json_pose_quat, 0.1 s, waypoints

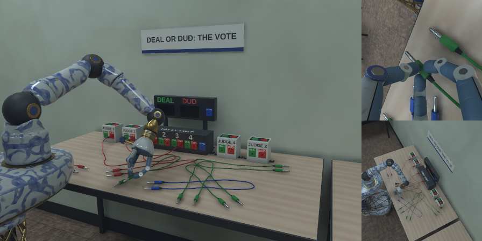R 313 -233 46, -63 8 -77, 77 -10 -63, 10, tips 0 -12 143, 13 4 144, -12 4 144. Base. Camera -569 -875 489, 88 43 -21, 44 -90 -2
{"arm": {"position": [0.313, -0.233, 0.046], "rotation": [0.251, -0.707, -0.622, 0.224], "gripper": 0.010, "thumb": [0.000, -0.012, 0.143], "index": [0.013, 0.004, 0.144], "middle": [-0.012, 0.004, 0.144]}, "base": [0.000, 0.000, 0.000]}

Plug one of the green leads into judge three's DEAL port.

{"arm": {"position": [0.315, -0.230, 0.062], "rotation": [0.252, -0.708, -0.623, 0.219], "gripper": 0.000, "thumb": [0.000, -0.011, 0.143], "index": [0.002, 0.002, 0.139], "middle": [-0.002, 0.002, 0.139]}, "base": [0.000, 0.000, -0.001]}
